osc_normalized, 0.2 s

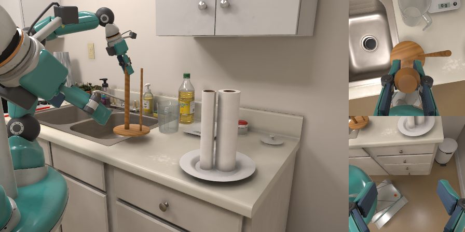R 373 -372 337, 43 62 -65, 75 -65 -13, 96. L 449 368 321, 34 22 -91, 55 -83 0, 21. Camera 451 -820 449, 16 95 -27, 99 -17 0

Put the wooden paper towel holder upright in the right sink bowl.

[0.000, 0.000, 0.000, 0.000, 0.000, 0.000, -1.00, -0.111, 0.282, 0.002, 0.007, -0.002, 0.186, 1.00]
